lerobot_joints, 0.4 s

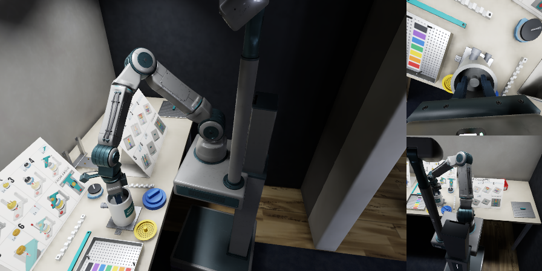R joints -10 42 57 115 -48 50 -125, 332 362 122, 0 0 -100, 62 -79 0, 31. Torso joints 591. Base. Camera -131 837 879, 21 -77 -61, -96 -28 1
{"j1.pos": -9.6, "j2.pos": 42.2, "j3.pos": 56.9, "j4.pos": 115.1, "j5.pos": -47.6, "j6.pos": 49.6, "j7.pos": -124.7, "grip.pos": 28, "t1.pos": 590.5, "forward.pos": 0.0, "left.pos": 0.0, "turn_left.pos": 0.0}

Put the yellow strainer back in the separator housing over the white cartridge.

{"j1.pos": -6.5, "j2.pos": 33.6, "j3.pos": 63.3, "j4.pos": 118.3, "j5.pos": -43.7, "j6.pos": 49.4, "j7.pos": -124.1, "grip.pos": 28, "t1.pos": 590.5, "forward.pos": 0.0, "left.pos": 0.0, "turn_left.pos": 0.0}
